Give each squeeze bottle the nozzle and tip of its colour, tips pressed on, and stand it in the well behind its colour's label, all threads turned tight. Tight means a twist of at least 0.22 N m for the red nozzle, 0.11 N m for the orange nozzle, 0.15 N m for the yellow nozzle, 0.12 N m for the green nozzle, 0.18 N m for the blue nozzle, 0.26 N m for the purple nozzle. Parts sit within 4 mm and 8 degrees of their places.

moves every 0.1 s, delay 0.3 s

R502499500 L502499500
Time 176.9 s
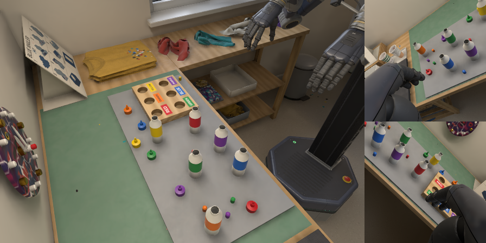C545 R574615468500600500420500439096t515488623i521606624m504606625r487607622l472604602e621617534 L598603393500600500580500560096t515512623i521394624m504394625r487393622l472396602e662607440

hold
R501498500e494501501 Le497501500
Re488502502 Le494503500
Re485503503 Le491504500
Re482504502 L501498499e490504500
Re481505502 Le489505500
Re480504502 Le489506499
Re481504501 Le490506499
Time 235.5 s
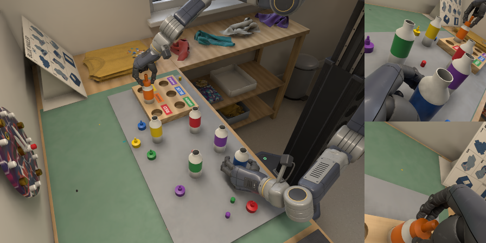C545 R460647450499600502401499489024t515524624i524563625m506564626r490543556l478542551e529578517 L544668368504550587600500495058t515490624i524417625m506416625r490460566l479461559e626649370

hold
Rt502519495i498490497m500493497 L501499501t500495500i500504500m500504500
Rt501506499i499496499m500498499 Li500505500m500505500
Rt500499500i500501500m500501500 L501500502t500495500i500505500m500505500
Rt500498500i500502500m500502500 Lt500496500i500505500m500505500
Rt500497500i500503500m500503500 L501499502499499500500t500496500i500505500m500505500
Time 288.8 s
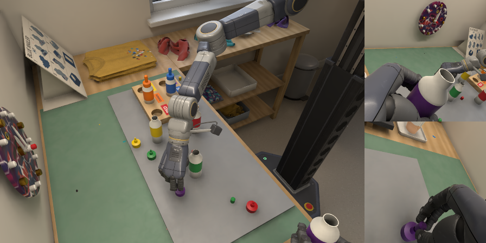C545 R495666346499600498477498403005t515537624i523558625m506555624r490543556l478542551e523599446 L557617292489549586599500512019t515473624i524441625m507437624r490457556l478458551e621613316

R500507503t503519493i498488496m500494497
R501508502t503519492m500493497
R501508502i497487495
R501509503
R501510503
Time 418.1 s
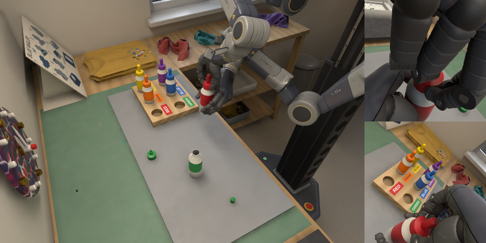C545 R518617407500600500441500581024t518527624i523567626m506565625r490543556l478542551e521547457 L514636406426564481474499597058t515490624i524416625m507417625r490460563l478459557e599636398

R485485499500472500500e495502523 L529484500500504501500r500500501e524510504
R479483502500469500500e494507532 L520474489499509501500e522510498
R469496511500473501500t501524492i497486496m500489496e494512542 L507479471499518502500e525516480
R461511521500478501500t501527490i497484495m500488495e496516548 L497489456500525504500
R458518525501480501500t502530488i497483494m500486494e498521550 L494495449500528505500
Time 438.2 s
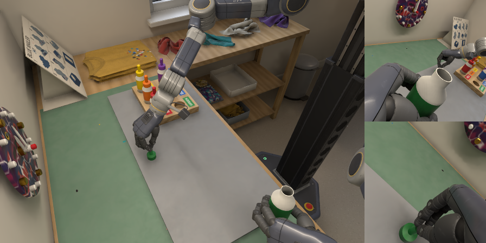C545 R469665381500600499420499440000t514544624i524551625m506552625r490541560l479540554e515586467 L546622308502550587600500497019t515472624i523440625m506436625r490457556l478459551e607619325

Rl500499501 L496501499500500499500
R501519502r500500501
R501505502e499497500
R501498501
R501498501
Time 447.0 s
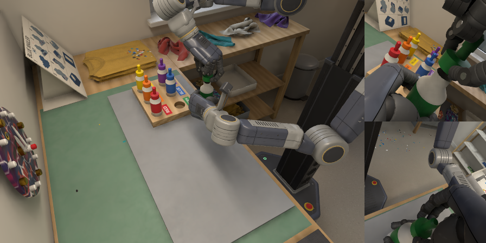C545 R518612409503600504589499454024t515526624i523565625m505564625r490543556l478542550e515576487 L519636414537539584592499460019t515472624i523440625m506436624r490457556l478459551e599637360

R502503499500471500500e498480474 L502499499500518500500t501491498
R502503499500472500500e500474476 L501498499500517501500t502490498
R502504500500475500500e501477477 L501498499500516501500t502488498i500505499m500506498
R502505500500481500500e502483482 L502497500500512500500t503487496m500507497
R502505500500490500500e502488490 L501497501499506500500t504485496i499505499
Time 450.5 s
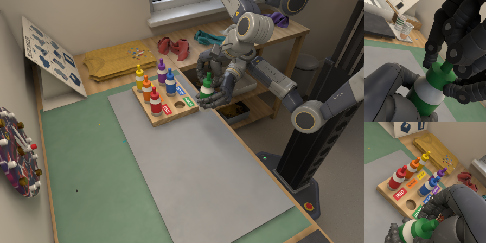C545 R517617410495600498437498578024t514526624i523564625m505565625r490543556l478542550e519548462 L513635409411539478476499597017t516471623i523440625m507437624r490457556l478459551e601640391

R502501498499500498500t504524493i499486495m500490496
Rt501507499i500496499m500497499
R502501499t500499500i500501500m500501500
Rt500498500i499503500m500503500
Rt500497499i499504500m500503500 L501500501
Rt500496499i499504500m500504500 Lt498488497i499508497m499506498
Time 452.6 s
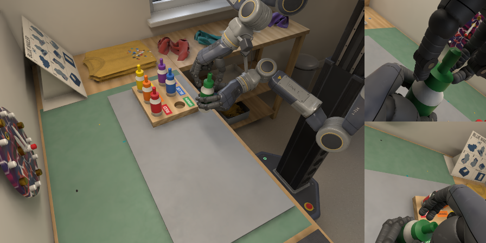C545 R518617409500600496400500499039t515520624i523574625m506574625r490540566l478539559e518555484 L513636411414541530533499595017t515471623i524442624m506436625r490457556l478459551e621648378

R501500499500461500500 L501499499500524501500
R501499499500462500500 L501499499500524501500
R501500500500462500500 L502499500500524500500
R501500500499461500500 L502499501500524500500
R501500499500460500500e498522497 L502500501500525500500t501487497i499504500m500507497
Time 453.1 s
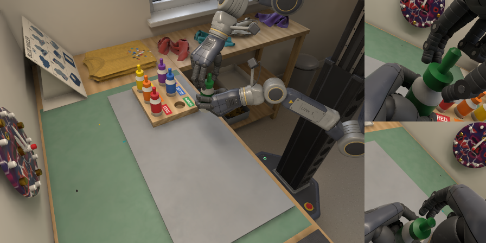C545 R518617409503600497432500426039t515519624i523574625m506574625r490540566l478539559e524567508 L514636413439540568574499567017t515471623i524442624m506436625r490457556l478459551e633649375

R502499499500457501500e493515487 L502499501500527501500
R502499499500453501500 L502499501500530501500e466492485
R502500499500450500500 L503498500500532500500i499506498
R503500499500449500500e483509461 L503498501500532500500
R503499499500449501500 L503498500500531500500
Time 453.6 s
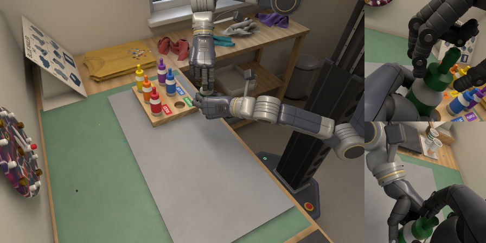C545 R518617409505600500502500400039t515519624i523574625m506574625r490540566l478539559e525578510 L515636414476540589597499526017t515471623i523440625m506437624r490457556l478459551e625648371

R503499500500450501500e485495453 L503499500500532500500
R503500500500452500500 L503498500500530500500
R502500500500460500500e492488460 L503498500500525500500
R502499500500471501500t499501500e496483474 L503499500500518500500
R502499501500485501500 L502499501500509500500
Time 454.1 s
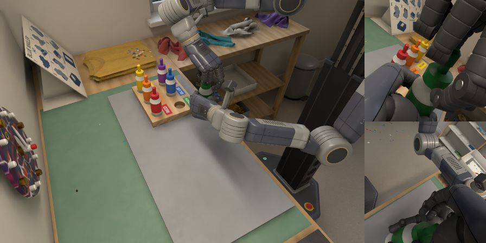C545 R518617409503600504583500444040t515519624i523574625m506574625r490540566l478539559e516582489 L518636414531540586594499466017t515471623i523441625m507436624r490457556l478459551e601639361

R502500500500495501500t498503500 Li500502499m499508496
Rt497503500
hold
R500500499 L500501500498500501500
R498500497t496503500 L500501498495500503500
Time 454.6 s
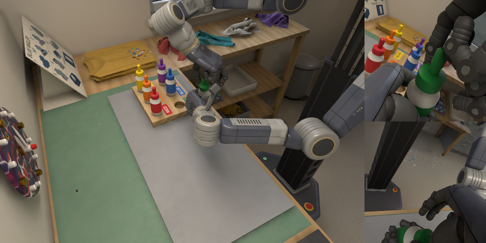C545 R518617409502600504599499486041t517518624i523574625m506574625r490540566l478539559e514577477 L520635414554539574581500441016t514471623i523443624m507436624r490457556l478459551e589628359

R497501496498501502500e499495497 L499501497492499504500
R497501496t495503499e500498499 L499501496491499505500
R496500496498500502500e500501497 L499501497490500505500
R496500495e500498496 L498501497490500505500
R497500496498500501500e500500497 L499502497491500504500t501487496i500500501m499510496
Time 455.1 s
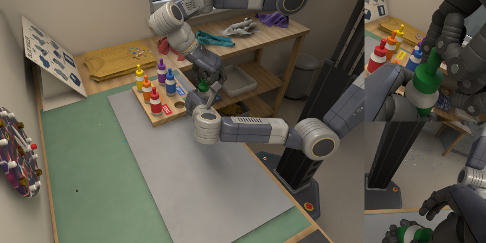C545 R517617408501600503599499486039t517519625i523574625m506574625r490540566l478539559e514576477 L519636412552545572581500441016t515471623i523444623m507436624r490457556l478459551e589629358

R498499497 L500501498
hold
hold
R502499500 Lt501488497i500503499
Rt500501500i500495500m500495500 L501500500499500501500
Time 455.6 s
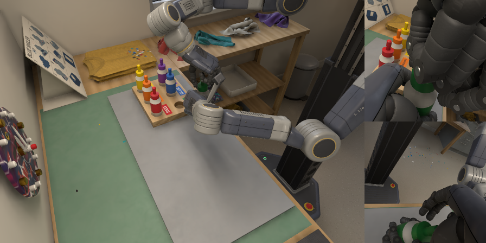C545 R515618406500600500599500486039t514520624i523574625m506574625r490540566l478539559e514577476 L517637410548559565581498441016t516470623i523442625m507436624r490456556l478459551e588627356

R500499499t501500500 L500500500498500503500
R499499498i500495500m500495500 L499500499497500504500
R499499498i500495500m500495500 L498500499497500505500
R499499499i500495500m500495500 L498499499498500505500
Ri500495500m500495500
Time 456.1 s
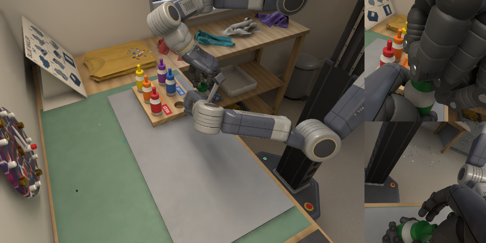C545 R514618406500600500599500486035t514520624i523570625m506570625r490540566l478539559e514576476 L517637410547561564581499442016t516470623i524443624m506436624r490456556l478459551e588627356

Ri500499500m500495500
Rm500495500 L502500500t499488497i499502499
R501500500500504500500t500504499i500497499m500499499 L502500500500497500500
R501500500500516500500t501516497i499491498m500494497r500500498l501500498 L501499500500490500500
R501500501500528500500t502524494i498488496m499490495r500500497e503504527 L501499500500482501500
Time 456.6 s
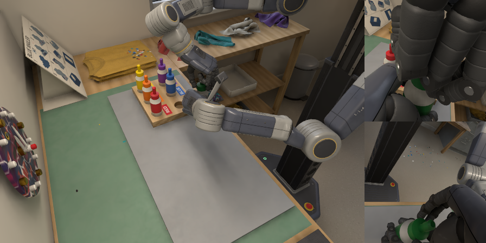C545 R514618405500600500599500486029t515520624i524565626m506563626r490540566l478539559e514576475 L516638410543565562581502442016t517470623i524443624m506436624r490456556l478459551e588627356

R502500501500540500500t503524494i498487496m499489495l501500497 L501500501499475500500
R503499501501548500500t505525493i498486495m499488495r500500497e509501543 L500500501500471500500
R502499501500550500500t506529491i498485495m500487494r500500497l500500498 L499499500500469500500t498489497
R502499501500550501500t506532489i497483494m500486494r500500497l500500498e514491541 L499500499500468500500
R502499500500549500500r500500497l500500498 L499500499500469500500
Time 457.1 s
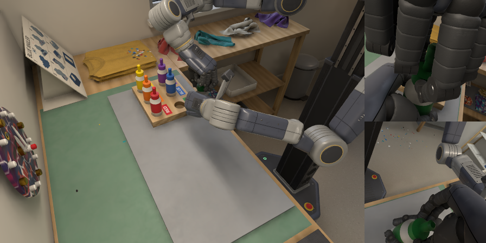C545 R513618405500600501586501448025t513523624i524563625m506562625r490540563l479539557e515578486 L515638410527566570593501464016t516470623i523442624m506436624r490456556l478459551e597635357

R503499499500548500500m499486493l500501498e514468528 L499500498500471500500
R503499499500544500500t506532489r500501497l500501498e512457517 L498500498500473500500
R503500500500539500500e508469508 L499500498500475499500i500500501
R503500500500537500500i498482493l500501498e502487499 L499501498500477499500
R503500499500537500500e495502491 L499501498500477499500
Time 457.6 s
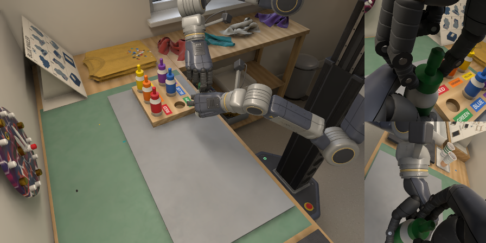C545 R513618406500600501509501400024t513524624i523563625m506561625r490540559l479540554e523570507 L512637410482566573598502521016t515471623i523443624m506436624r490456556l478459551e614645365

R503500499501538500500t507531489r500501499e490504483 L499501498500476499500
R503500499501541500500 L499501498500475499500t501487497i500502499m499509496
R503499499501544500500 L499501497500473499500
R503499498501546501500i496481493r499502499e486482452 L499501497499471499500
R503500498501549501500 L499501497499469499500
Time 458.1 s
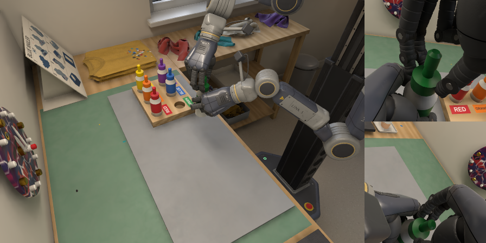C545 R514618406501600500440501420023t513524624i525563625m505561625r490541557l478541551e523564506 L511637409452565559578502562017t514471623i523443625m507436624r490456556l478459551e619647372

R502499498501551500500e490491442 L499501497500468499500
R502499499501551500500e495494443 L499501498500468499500
R502499499501550500500e502486447 L500500498500468498500
R502499499501550500500e508479452 L501500498500468498500
R502498499501546500500i497480492m501488494e509483460 L502499499499471499500
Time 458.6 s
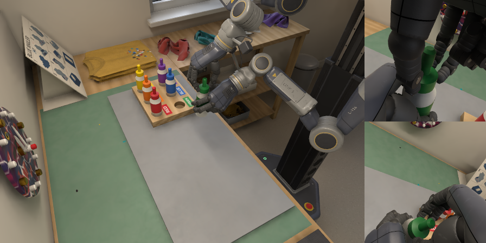C545 R514618405501600499400501496023t515525624i524564626m504561624r490543556l478541551e516557481 L509638407428564525534502594016t516470623i523443624m506436624r490456556l478459551e609644378

R502498499501538500500e509486470 L502499499499476499500
R502498499500526500500 L502499500500484499500
R502498499500512500500e503497492 L502499500500493500500
hold
hold
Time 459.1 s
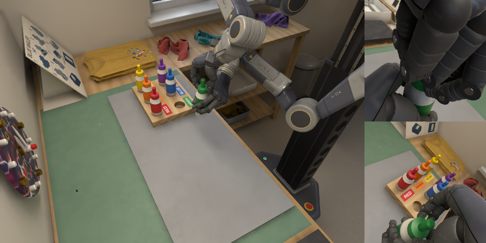C545 R514619405500600499433501574023t515524624i523564625m505561624r490543556l478541551e520549458 L509638404426565484480502598016t516470623i524442625m506436624r490456556l478459551e593635391

hold
R501499499 L501500500500493500500e498494513
L501500499500486500500e495489523
Rt503531489m500489495 L502500500500484500500e493486524
L503500500499485500500
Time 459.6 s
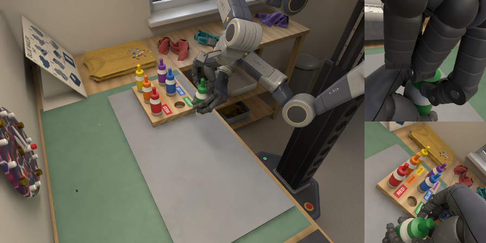C545 R514618405500600500441500581023t515524624i523564625m505561624r490543556l478541551e520548457 L509637404427565479474501597016t516470623i524442625m506436624r490456556l478459551e592633392

L502499500500491500500e495490514
L502500500500497500500t498489497
hold
hold
L501499499500493501500e498491513
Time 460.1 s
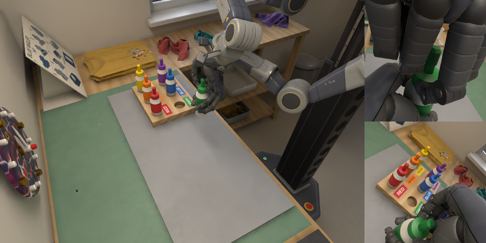C545 R514618405500600500441500581023t514524624i523564625m505561624r490543556l478541551e520548456 L509638403435566462451502587016t516470623i524442625m506436624r490456556l478459551e589627403

L502499498500486501500e497482526
L502499500500484500500e496476530
L502500500500485500500e494474526
L503500501500491501500
hold
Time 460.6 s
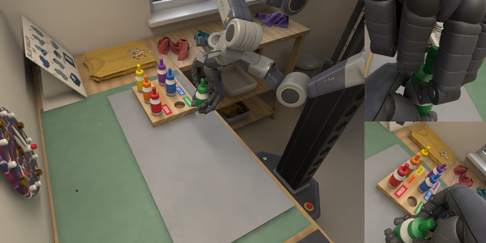C545 R514618405500600500441500581023t514524624i523564625m505561624r490543556l478541551e520548456 L510637402439565455442502582016t516470623i524442625m506436624r490456556l478459551e589623409

L502499499
hold
Lt498487496i499504498m500510495
Lt499485495i499505498m500511495
hold
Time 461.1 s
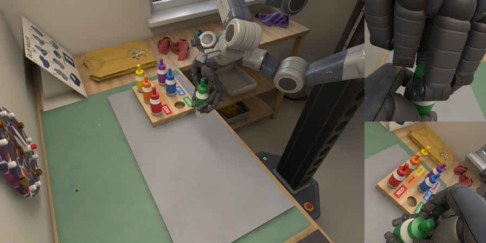C545 R514618405500600500441500581023t514525624i523564625m505561624r490543556l478541551e520548456 L510638402446565447431502573016t515470623i524442625m506436624r490456556l478459551e587616416

hold
Rt503524493i498484495m501491497
Rt501508498i499494498m500497499
Rt500499500i500501500m500501500
Rt500498500i499502500m499502500
Rt500497500i500503500m500503500
Rt500497500i500504500m500504500
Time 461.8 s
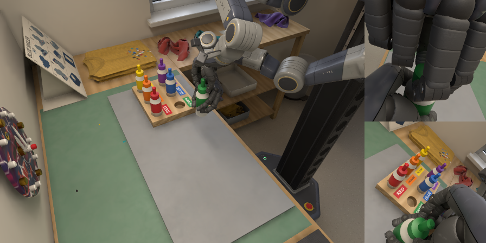C545 R514618405500600500441500581025t514523624i524565626m505561625r490543556l478541551e520548456 L510638402446566447431502573015t516469623i524443624m507436624r490456556l478459551e587616416

Rt501495500i500508500m501511500r500498504l500500503
Rt501498500i500506500m501512500r500499503l500499503
Rt501500500m501507500r500498507l501498506
Rm501501500r500499504
R502500500500499500500r500500504l500500503 L501500499500501500500
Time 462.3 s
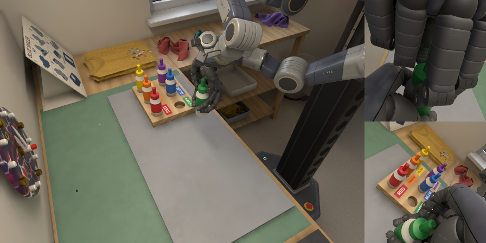C545 R514618405500600499441501581038t514518624i523572626m505571625r490542558l478541553e520548457 L510638402446565447431502573015t516469623i524443624m507436624r490456556l478459551e587616416

R502500500500495500500r500500502l500500502 L501500500500509500500e513512502
R501499499500489500500r500500502 L501499500500517500500
R502499499500483500500 L502499500500525500500
R502499500500480500500r500500501l501500501 L501500501500531500500
R501499500500479501500r500499501 L501499501500533500500
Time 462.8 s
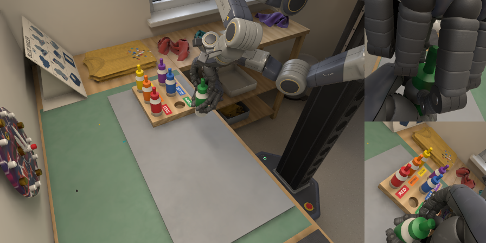C545 R514618405501600499434501575040t514519624i523574626m506574625r490541564l478539559e520547458 L510638402439566455441502581015t516469623i524443624m507436624r490456556l478459551e592622416

R501499499500479501500e498501515 L500498502500532501500
R501499499500482500500e496507515 L501498502500528501500
R501500500500486500500t500501501 L501498501500521501500
R501500500500492500500 L501499500500511501500
L501499499500504500500
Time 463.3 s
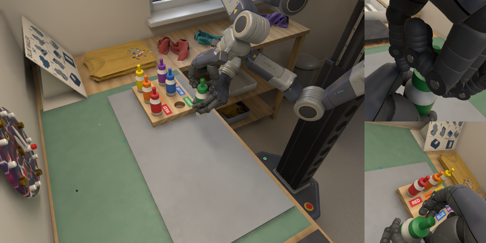C545 R514618405500600500412500548040t515519624i523574626m506574625r490540566l479539560e520546464 L509638405425566493492502600015t516469623i524443624m507436624r490456556l478459551e606638405

Rt500499500
hold
Rt499498500
hold
Rt499505500i500494500m500496501 L501499500499500500500t498486496i499503500m499512495
L501500500498500501500
R501500499t500505500i500494500m500495500 L500500499498500502500
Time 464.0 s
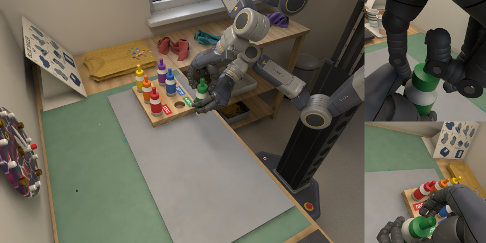C545 R514618405501600500408501539038t516521625i523574626m506574625r490540566l479539560e519548467 L509637405424565504507502600015t516469623i524443624m507436624r490456556l478459551e612642400

R501500498500500501500t500505500i500499500m500494500 L500500498498500503500
Rt500500499m500494500 L500499499
Rt500501500i500498500m500499500
Rt501514496i499491498m500494497r500500499l500500499
Rt503525493i499487497m500490496r500500497l500500497
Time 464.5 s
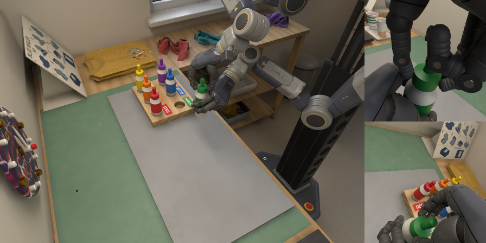C545 R513618405500600500408500539028t515526625i524569626m506568626r490540566l479539560e519548467 L508638405422563502507505600015t515469623i524442625m507436624r490456556l478459551e612643399

R502500500500505500500t503522493i499489497l501500497 L502499500500497501500
R502500499500512500500t503524492i498488496m499489495r500500497 L502499499500492501500
R501499499500520500500t503524492i498487496r500500497l501501498 L501499499500487500500e490490515
R500499500501527500500t504525492m499488495l500500498 L501500499500483500500
R501500500501528500500t505527491i498487496r500500497l500500498e502502480 L502500498500482500500
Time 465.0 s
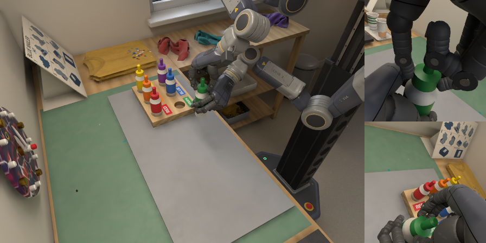C545 R514619405500600500409500542025t515527624i524567626m507567625r490540563l479539557e519548466 L508637405422562501505505600015t515470623i523442625m507437624r490456556l478459551e612642399

R501500500500524500500t508530488i497486495m500486494r500501497l500500498e505494484 L502500498499485500500
R502498500500516500500t510533487i497484495m500484493l500501498 L502499499500490500500
R502498500500507500500t512532487i497485495m500483493r500501498l500501498 L502499499500495500500
Rt513532487m499483493r500501498l500501498 Lt500485496
hold
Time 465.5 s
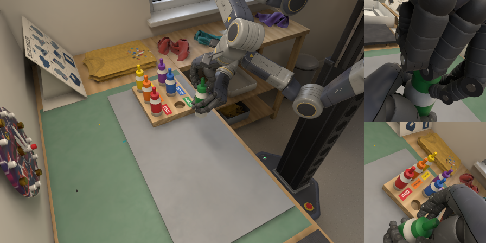C545 R513619405500600500436500577024t509528624i524566625m506568625r490540559l479540554e520549457 L508637403425562479477506597016t514470623i523442625m507437624r489456556l478459551e605636407

hold
Rt514532487i497484495r500501499l500501499
L501500499500498500500
L501500499500491500500
Rt515533487r499501500 L502500499500482500500t501484495i499504498
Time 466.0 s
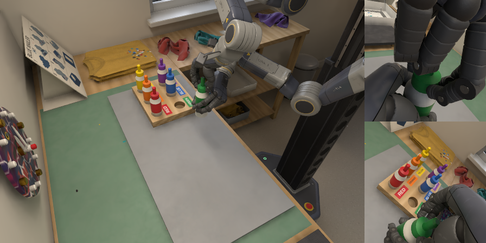C545 R513619405500600500440500580023t509529624i524566625m506568625r490542556l478541551e520549456 L509637403426562476474506596016t514470623i523442625m507437624r489456556l478459551e604635408

L502500499500479500500
Rt517533486m499482492 L501500498500480500500
L501499498500487500500
Rt518533486 L502499499
hold
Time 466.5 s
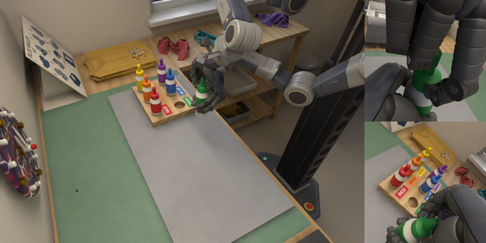C545 R513619405500600500440500580023t508529624i524566625m506568625r490543556l478542551e520549456 L509637402433562459452506587015t515471623i523443624m507438624r489456556l478459551e598628413

R503499499t519533485i497484494
Lt501487497i500502500m499507496
Rt520533485 Lt500496499i500501500m499502499
Lt500501500i500499500m500499500
Rt513532486i496480494m499484493 Lt499502500i500498500m500498500
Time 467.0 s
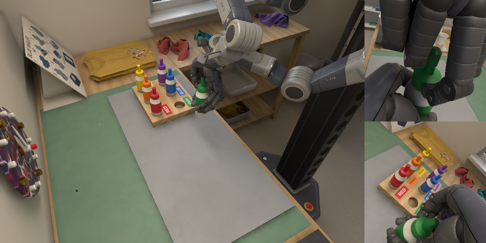C545 R513619405500600500440500580024t510529624i525566625m507568625r490543556l478542551e520549456 L510637402436562455446506584015t515471623i523443624m507439624r489456556l478459551e594624415

Rt504531487i496479493m500487495 Lt500503500i500497500m500497500
Rt497530488m500490496 Lt500503500i500497500m500496500
Rt494530488 Lt500512500i501483500m500485499r500500503l500500503
Rt492525491i499481494m500493497 Lt500516501i500475500m499478499r500502506l500501503
Rt492525491 Lt500511501i500482501m499479499r500503507l501502506
